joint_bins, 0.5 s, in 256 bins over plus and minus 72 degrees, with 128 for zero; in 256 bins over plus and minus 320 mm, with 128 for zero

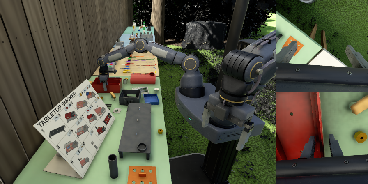R joints 31 65 2 38 -20 68 -8, 590 -513 45, 0 0 -100, 28 96 0, 30. L joints -2 -14 -23 114 -25 73 6, 273 389 299, 0 0 -100, -34 94 0, 110. Torso joints 575. Base. Camera 618 729 675, -20 -85 -48, -97 23 -1

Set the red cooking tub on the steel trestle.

128 128 128 128 128 128 128 0 128 128 128 128 128 128 128 255 128 128 128 128
